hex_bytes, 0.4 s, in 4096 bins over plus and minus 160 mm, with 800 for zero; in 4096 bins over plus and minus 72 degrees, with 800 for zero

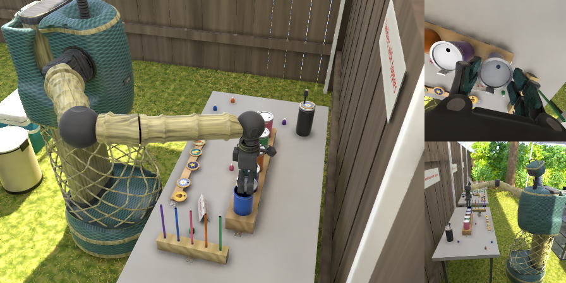R 111 954 968, 1 100 0, -22 0 -98, 65. Base. Camera 1147, 0 63 78, 100 1 0

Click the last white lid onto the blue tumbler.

79A80094C7FE80080D810800800800
